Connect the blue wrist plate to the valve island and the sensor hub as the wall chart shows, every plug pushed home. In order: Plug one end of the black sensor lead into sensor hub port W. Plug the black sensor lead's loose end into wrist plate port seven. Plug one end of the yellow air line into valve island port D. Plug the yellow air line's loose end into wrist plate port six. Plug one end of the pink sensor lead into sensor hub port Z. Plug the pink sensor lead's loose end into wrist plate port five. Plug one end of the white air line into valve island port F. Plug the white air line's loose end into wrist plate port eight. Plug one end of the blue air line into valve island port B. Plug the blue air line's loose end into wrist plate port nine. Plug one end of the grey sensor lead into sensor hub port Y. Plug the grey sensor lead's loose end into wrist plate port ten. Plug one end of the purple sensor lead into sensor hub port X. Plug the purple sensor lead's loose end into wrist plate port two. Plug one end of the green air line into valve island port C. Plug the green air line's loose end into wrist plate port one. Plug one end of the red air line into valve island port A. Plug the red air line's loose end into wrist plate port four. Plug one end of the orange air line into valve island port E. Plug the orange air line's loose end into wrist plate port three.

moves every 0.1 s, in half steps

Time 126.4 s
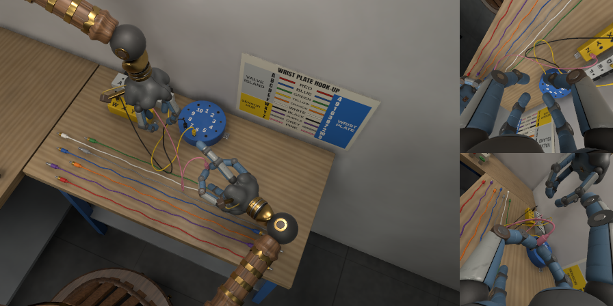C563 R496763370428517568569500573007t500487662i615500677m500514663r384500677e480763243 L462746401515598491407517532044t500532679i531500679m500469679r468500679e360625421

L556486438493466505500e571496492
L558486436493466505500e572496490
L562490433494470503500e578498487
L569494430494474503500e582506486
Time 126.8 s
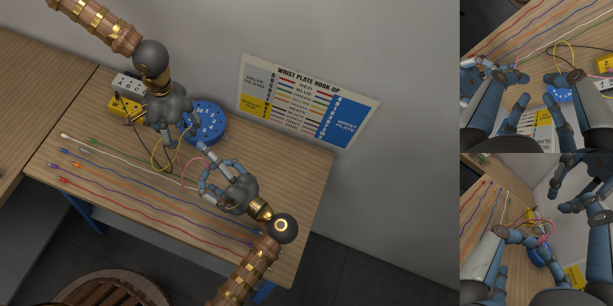C563 R496763370428517568569500573007t500487662i615500677m500514663r384500677e480763243 L474744389513599490402514510044t500532679i531500679m500469679r468500679e376623419

L573498430494478503500e587514482
L572504436496484502500e585518480
L563506447498492500500e573520480
L549506459500496500500
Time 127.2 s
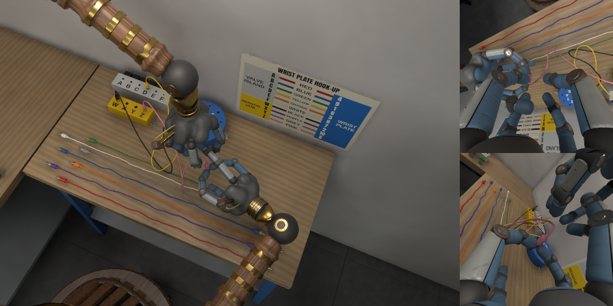C563 R496763370428517568569500573007t500487662i615500677m500514663r384500677e480763243 L491745374512599488401512497044t500532679i531500679m500469679r468500679e395625414

L532504472
L518502482
L507502493
hold
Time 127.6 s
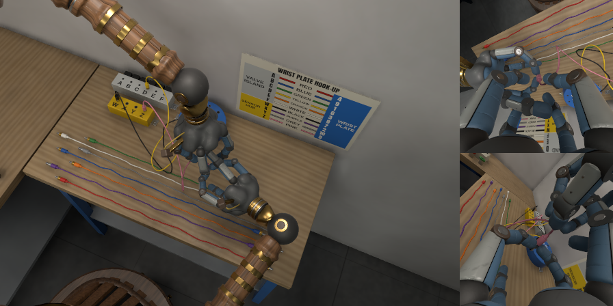C563 R496763370428517568569500573007t500487662i615500677m500514663r384500677e479763243 L496746371512599488401512496044t500532679i531500679m500469679r468500679e401627412

hold
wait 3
L496498500
hold
L496498500
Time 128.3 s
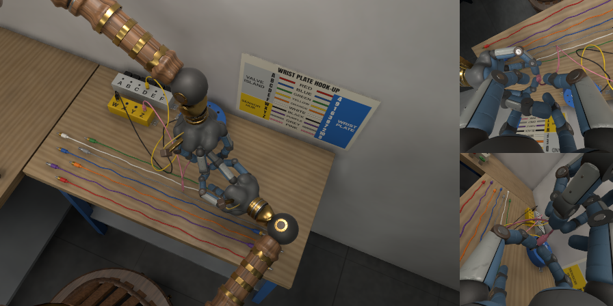C563 R496763370428517568569500573007t500487662i615500677m500514663r384500677e480763243 L495746371512599488401512496044t500532679i531500679m500469679r468500679e400627412

hold
hold
L498522498500500498500
L498542498t500497500i497500500m500503500r503500500e514526500
L498544500502500498500t500495500i495500500m500506500r505500500
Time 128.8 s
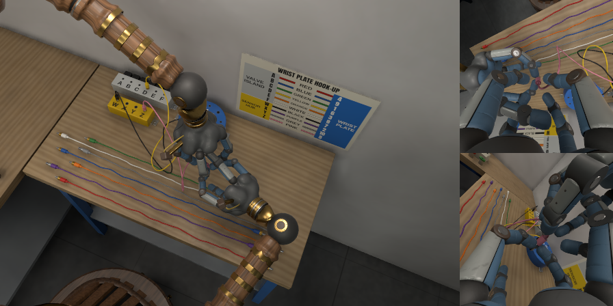C563 R496763370429517568569500573007t500487662i615500677m500514663r384500677e480763243 L495751371513598488401513496043t500531679i531500679m500469679r469500679e402630412

L500534500t500495500i495500500r505500500
L498524498t500495500i495500500m500505500r506500500
L498514498t500497499i496500498m500505498r505500498
Lt500493497i489500495m500512495r511500495
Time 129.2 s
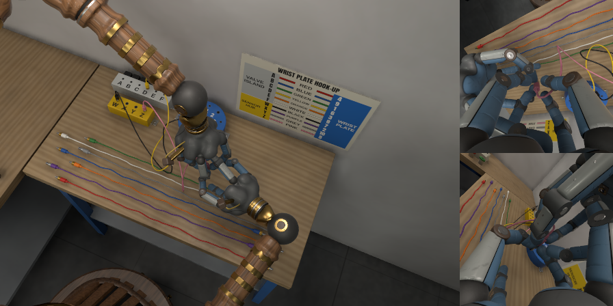C563 R496763370428517568569500573007t500487662i615500677m500514663r384500677e480763243 L496757371514598489401513496030t500525679i525500678m500476679r476500679e403633412

Lt500498499i497500499m500503499r503500499
L496500500t500495498i493500497m500507497r507500497
Lt500499502i502500503m500499503r499500503
Lt500499502i501500503m500500503r500500503
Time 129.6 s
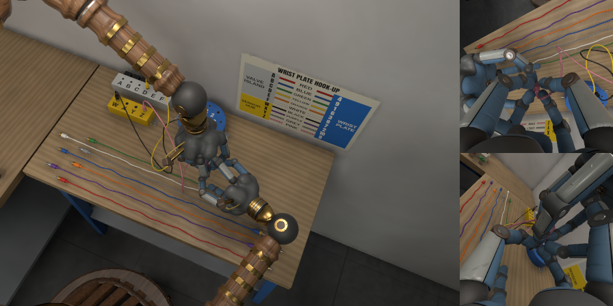C563 R496763370428517568569500573007t500487662i615500677m500514663r384500677e480763243 L496757371514598489401513496018t500520677i519500676m500482677r482500676e403634412

Lt500499502i501500503m500500503r500500503
Lt500496500i498500501m500503501r504500500
Lt500495500i497500501m500504501r506500500
Lt500495500i496500501m500505500r506500500
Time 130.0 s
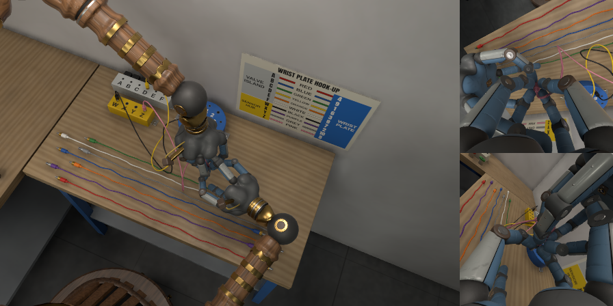C563 R496763370428517568569500573007t500487662i615500677m500514663r384500677e479763243 L496757371514598489401513496013t500517679i517500678m500485679r484500679e403633412

Lt500499500i496500501m500501500r506500500
Lt500500499i495500500m500500499r501500499
Lt500493496i492500495m500510495r511500494
Lt500487494i484500490m500519490r519500489
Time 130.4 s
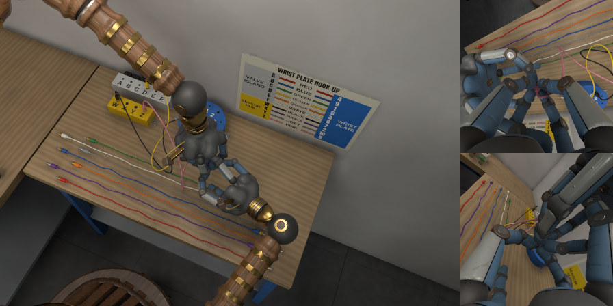C563 R496763370428517568569500573007t500487662i615500677m500514663r384500677e479763243 L496757371514598489401513496009t500515679i514500679m500486679r485500680e403633412

Lt500483491i478500485m500525485r526500484
hold
hold
Rt500504497m500492494 Lm500523486r524500485
Rt500499500m500499500
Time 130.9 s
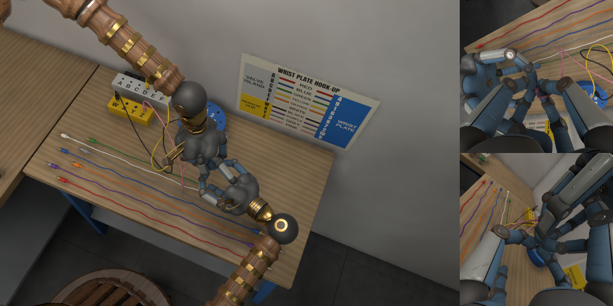C563 R496763370428517568569500573007t500488662i615500677m500514663r384500677e480763243 L496757371514598489401513496008t500515679i514500679m500487679r486500680e403633412

Rm500501500
Rt500498500m501502500
Rt500497500m501503500
Rt500497500m501504500
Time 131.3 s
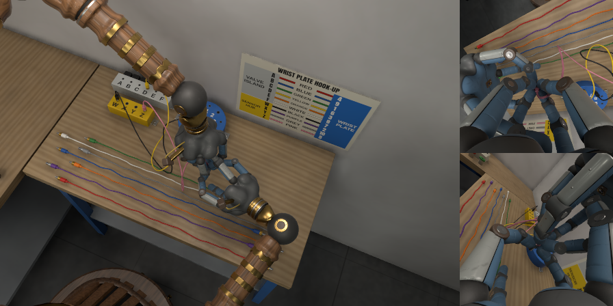C563 R496763370428517568569500573009t500486662i615500677m499515663r384500677e480763243 L496757371514598489401513496008t500515679i514500678m500487679r486500680e403633412

Rt500492500i513500494m501509500r487500494 Lt500486492i482500489m500520488r521500487
Rt500491501i520500489m501509500r481500489 Lt500488494i485500491m500517491r518500490
Ri522500486r482500489
Rt500499501i520500486m500501500r486500490 Lt500488493i484500490m500518489r519500488
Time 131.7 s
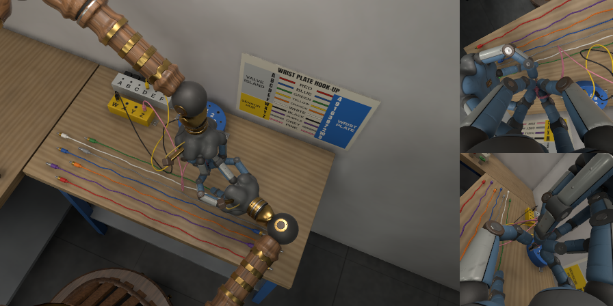C563 R496763370429518568569500573028t500476663i626500672m500524663r368500668e480763243 L496757371514598489401513496008t500515679i514500679m500487679r486500680e403633412

Ri520500485r488500491 Lt500486492i481500489m500520488r522500487
Rt500502500i521500484m500498500r491500493 Lt500484491i479500487m500523486r524500485
Ri522501482 Lt500484490i478500486m500523485r525500484
Ri523501481r498500498
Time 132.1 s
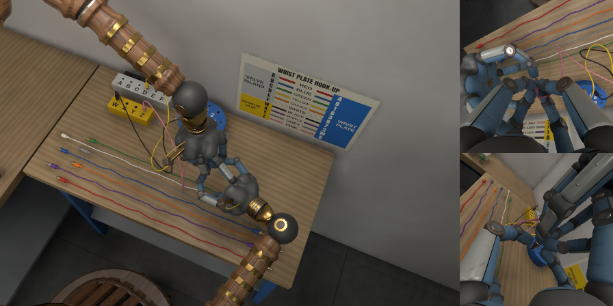C563 R496764370429518568569500573025t500478663i630500670m500523663r355500658e480763243 L496756371513599490401513496008t500515679i514500679m500487679r486500680e404633412

R503494492i524500479 L494506501
R512490483i527500477r499500499 L489510505
R525488473r497500497 L484514512
R539484462i529500475 L480516518498498498500
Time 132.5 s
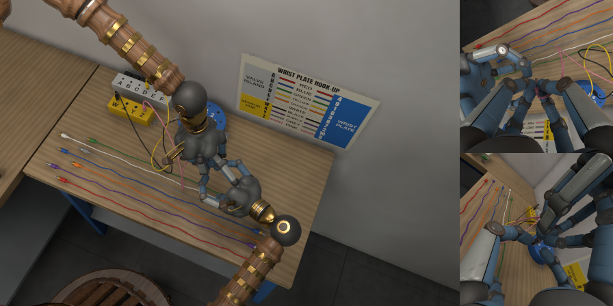C563 R499763367429520567569500573025t500478663i631500669m500522663r356500660e480763242 L495756372513599490401512497008t500515679i514500679m500487679r486500680e403633412

R550484454500498498500t500501499i519500485m500498499r498500498 L475520525e476512513
R558486450495496491500t500504497i513499491m500494496r500500499 L470524535498496498500
R553494460492492483500t500502499i512496491m500498499r497500498 L475522543500494500500
R537508480487492476500t500503498i496499503m500495497r499500499 L483514542500494502500t500486492i481500489m500520488r521500487
